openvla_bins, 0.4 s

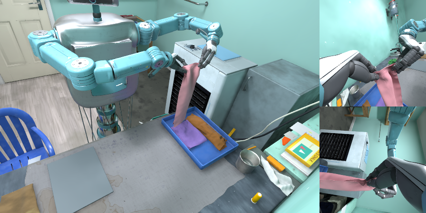R 122 -182 906, 74 47 49, 8 -78 62, 0, tips 13 40 125, 23 48 125, 2 49 126. L 204 -207 909, -50 84 23, -16 -34 93, 0, tips 15 -38 125, 21 -50 125, 4 -48 125. Base. Camera 814, 9 -77 -64

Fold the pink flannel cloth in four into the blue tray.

128 131 131 128 128 128 0 128 128 128 128 128 128 128 128 128 127 131 131 128 128 128 0 128 128 128 128 128 128 128 128 128 128 128 128
